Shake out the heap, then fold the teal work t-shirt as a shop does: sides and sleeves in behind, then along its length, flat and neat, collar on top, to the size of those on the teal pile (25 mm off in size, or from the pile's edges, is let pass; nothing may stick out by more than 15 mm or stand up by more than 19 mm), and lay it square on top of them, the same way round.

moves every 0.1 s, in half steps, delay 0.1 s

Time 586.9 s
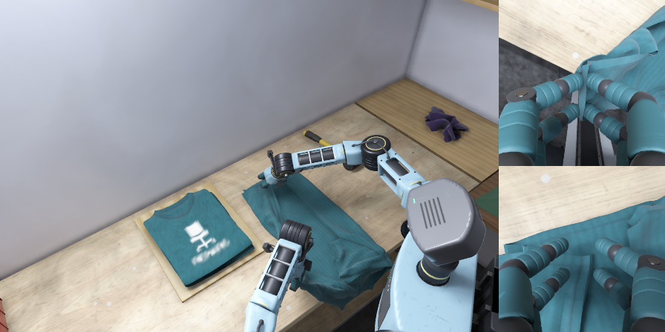C545 R508780510477586545593506536026t519479631i519521631m481521631r481479631e595715477 L520751387500600500547500588000t518510629i519494627m481491628r481507628e494702314

R501524497
R503512497
hold
hold
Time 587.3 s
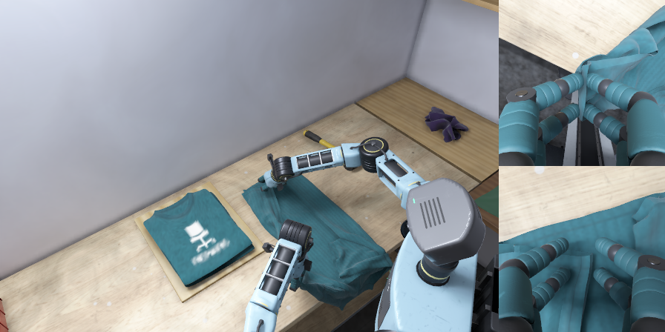C545 R508784510477586545593506536026t519479631i519521631m481521631r481479631e594717476 L520751387500600500547500588000t518510629i519494627m481491628r481507628e494702314

hold
Ri500499500m500499500r500501500
hold
R501498497t500501500
Rt500505498i500494498m500494498r500506498
R501500497t500505500i500495500m500496500r500505500
Rt500505498i500493498m500494498r500506498
Rt500510496i500485494m500485494r500515494
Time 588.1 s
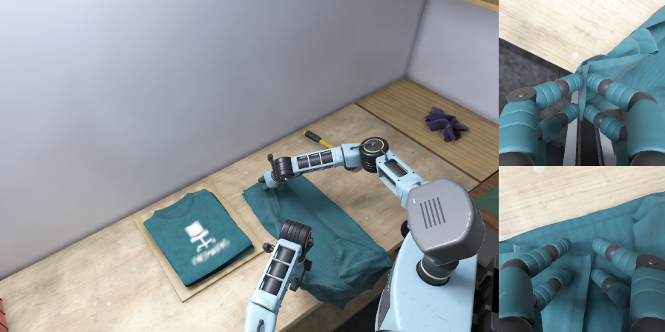C545 R508784510477586545593506536018t519483630i519517630m481517630r481483630e594717476 L520751387500600500547500588000t518510629i519494627m481491628r481507628e494702314

Rt500503501i500497501m500497501r500503501
Rt500501502i500500502
Rt500499502i500502503m500502503r500498503
R501498497498500501500t500501500i500499500m500499500r500501500
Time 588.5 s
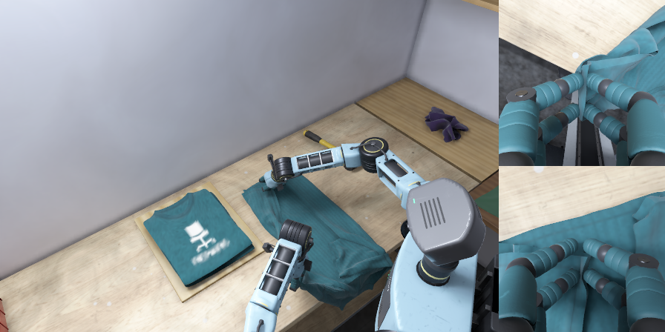C545 R508785510477586545593506536006t519488631i519510630m481511630r481489630e594717476 L520751387500600500547500588000t518510629i519494627m481491628r481507628e494702314

Rt500510496i500486494m500486494r500514494
Rt500504501i500496501m500496501r500504501
Rt500503501
Rt500502501i500500502m500504501r500496501
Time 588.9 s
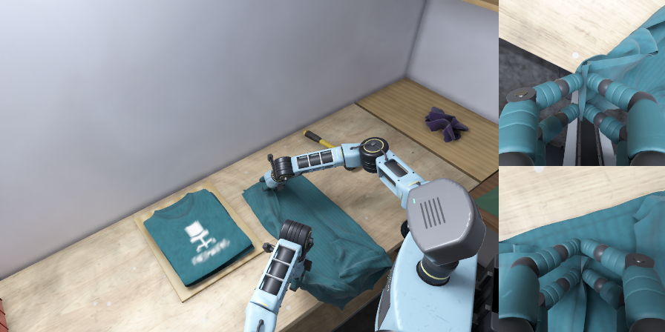C545 R508785510477587545593506536000t519493630i519506629m481508630r481492630e594717476 L520751387500600500547500588000t518510629i519494627m481491628r481507628e494702314

Rt500505500i500496500
Rt500505500i500495500m500503500r500497500
Rt500506500i500494500
Rt500506499i500493499
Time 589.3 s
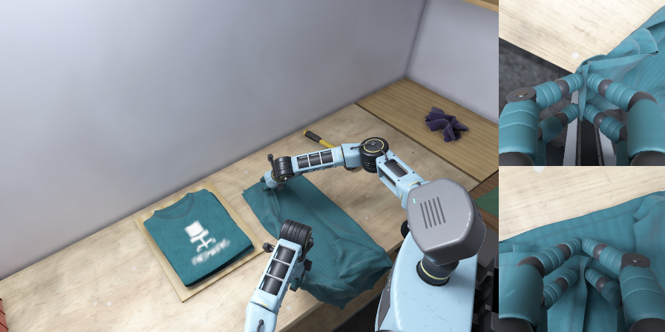C545 R508785510477587544593506536000t519494632i519507632m481511631r481489631e594717476 L520751387500600500547500588000t518510629i519494627m481491628r481507628e494702314

Rt500512494i500483491m500486494r500514494
Rt500520488i500470481m500472485r500527485
Rt500526482i500462471m500466477r500534477
Ri500463472m500468479r500531479
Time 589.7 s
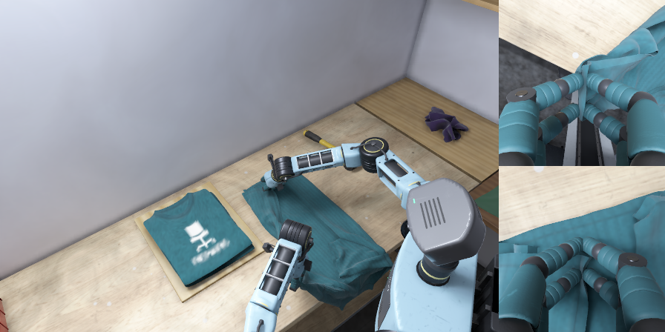C545 R508785510477587544593506536000t519496632i519506633m481508630r481493630e594717476 L520751387500600500547500588000t518510629i519494627m481491628r481507628e494702314

R499498498t500525484
Rt500524484
Rm500470479r500532478
hold
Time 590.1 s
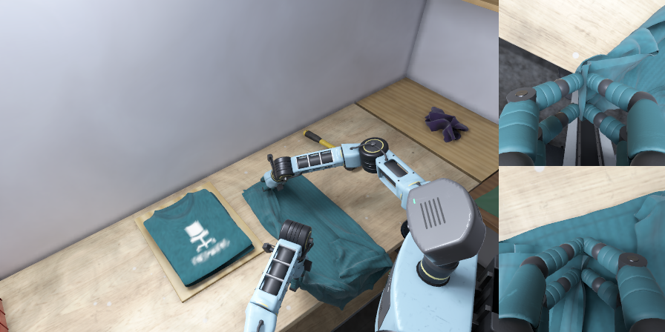C545 R508785510477587544593506536000t519497631i519506633m481506630r481492630e594717476 L520751387500600500547500588000t518510629i519494627m481492628r481507628e494702314

hold
hold
hold
hold
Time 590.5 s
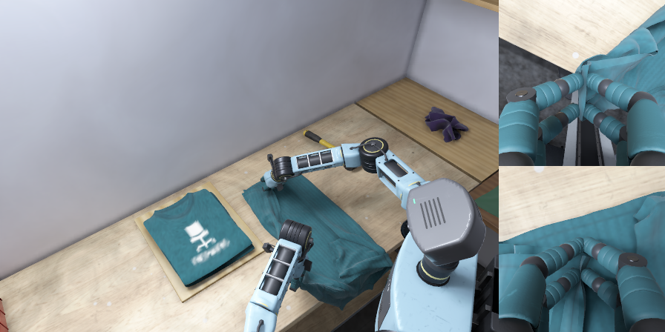C545 R508785510477587544593506536000t519497631i519506633m481506630r481492630e594717476 L520751387500600500547500588000t518510629i519494627m481492628r481507628e494702314

hold
R502498499
hold
hold
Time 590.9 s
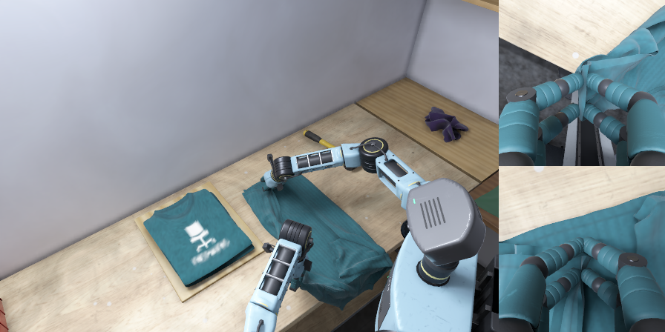C545 R508785510477587544593506536000t519497631i519506633m481506630r481493630e594717476 L520751387500600500547500588000t518510629i519494627m481491628r481507628e494702314

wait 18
R501496497
R501494497
R501490497
R501488497
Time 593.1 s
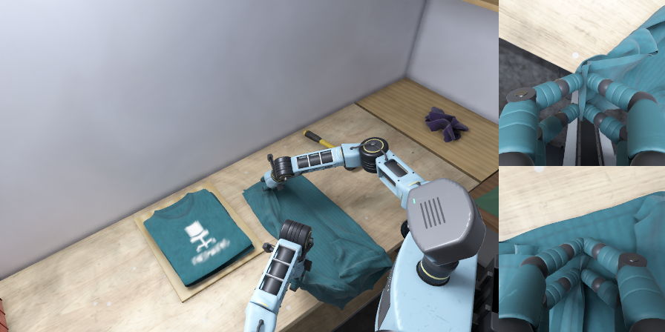C545 R508785510477587544593506536000t519497631i519506633m481506630r481493630e594717476 L520751387500600500547500588000t518510629i519494627m481491628r481507628e494702314

R498486496503502501500
R498484496
R498484496
R498482496502498499500
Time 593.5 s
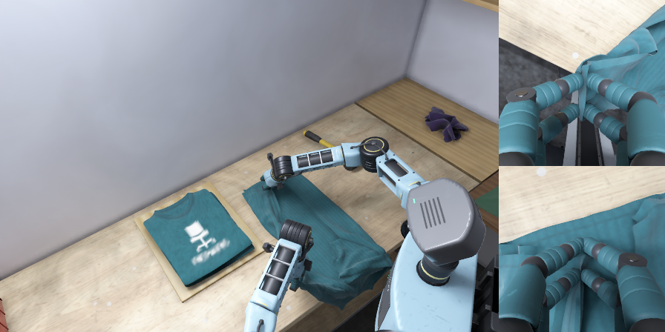C545 R507783510477586545593506535000t519497631i519506633m481506630r481493630e594716476 L520751387500600500547500588000t518510629i519494627m481491628r481507628e494702314

R496482495502494499500
R491480495504490498500
R489480494504486498500
R483478492505484497500
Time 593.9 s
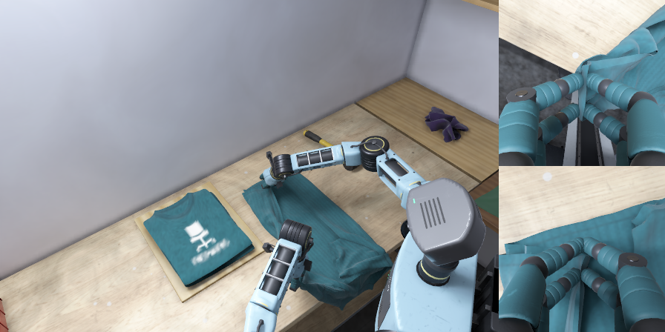C545 R507780510477586546593505538000t519497631i519506633m481506630r481493630e594716477 L520751387500600500547500588000t518510629i519494627m481491628r481507628e494702314

R479476492505484497500
R473474490505482497500
R470472492506482499500
R469472490506484499500
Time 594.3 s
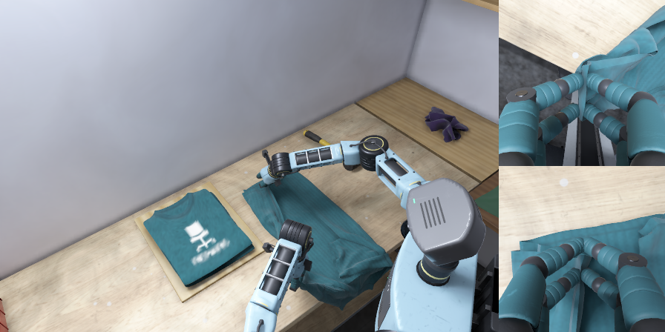C545 R503777509474585546589503546000t519497631i519506633m481506630r481493630e592715476 L520751387500600500547500588000t518510629i519494627m481491628r481507628e494702314

R470474492506486499500
R476480491504488498500
R483484492
hold
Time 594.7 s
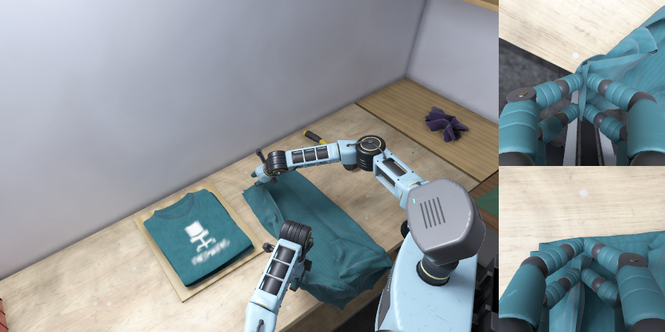C545 R498773508470584546584500554000t519497631i519506633m481506630r481493630e589714475 L520751387500600500547500588000t518510629i519494627m481491628r481507628e494702314

hold
hold
R501498497
hold
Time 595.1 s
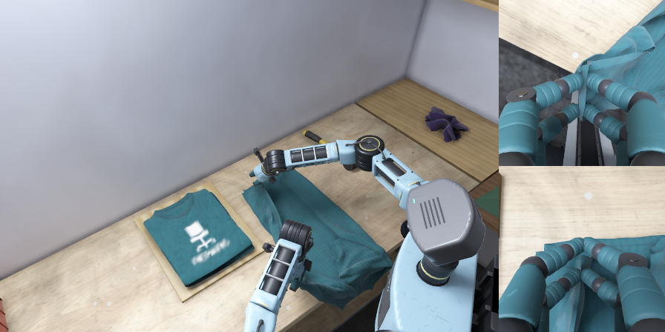C545 R497772508470584546583500555000t519497631i519506633m481506630r481493630e589713475 L520751387500600500547500588000t518510629i519494627m481491628r481507628e494702314

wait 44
R498496496
R496492495501498502500
R493488494 L500500496500498500500
R490482492501498502500 L497500495
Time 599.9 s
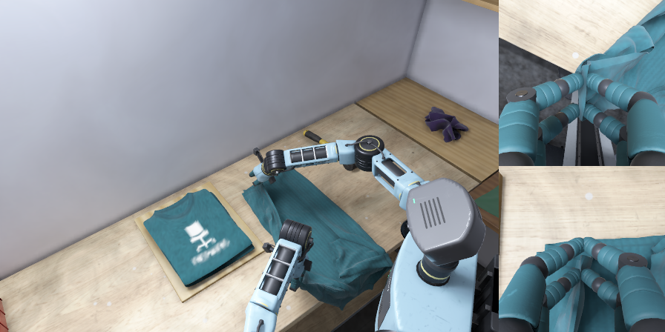C545 R496772508470584546583500555000t519497631i519506633m481506630r481493630e588713475 L520751387500600500547500588000t518510629i519494627m481491628r481507628e494702314

R483478488502498504500 L495502494500496500500
R476472487500498504500 L495504494
R473470484501496506500 L494506492500496500500
R470468483501496506500 L494506492500496500500
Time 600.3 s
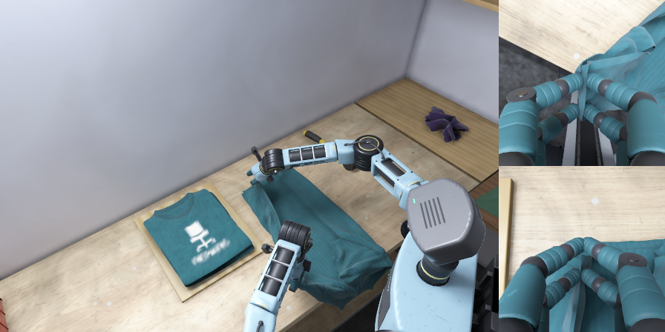C545 R493769506468583546583501556000t519497631i519506633m481506630r481493630e587712474 L519752386500600500546500589000t518510629i519494627m481491628r481507628e494702314

R467470480501496506500 L492506493500494500500
R467474480501496506500 L491506491
R467478480501496506500 L491508491501494502500
R466484478501496506500 L491508491
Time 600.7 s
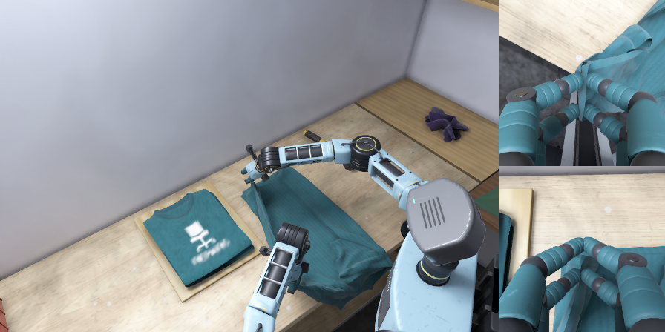C545 R488764504464582545581504558000t519497631i519506633m481506630r481493630e584711473 L518753385501600500544500590000t518510629i519494627m481491628r481507628e494703312

R468488477501496506500 L491510491500494500500
R467494476499496507500 L490510492500494500500
R464496475499496507500 L489512490500492500500
R462498474500494509500 L487512491500492500500
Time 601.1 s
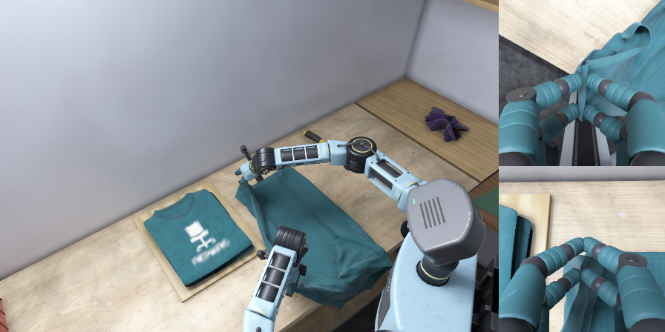C545 R482762501460580544580507560000t519497631i519506633m481506630r481493630e580711471 L516755384500600500541500591000t518510629i519494627m481492628r481507628e494704311

R461500472502494508500 L487514491500492500500
R462500471502494508500 L487514491500492500500
R462500471500496509500 L488516488500492500500
R463500473500496509500 L488516488500492500500
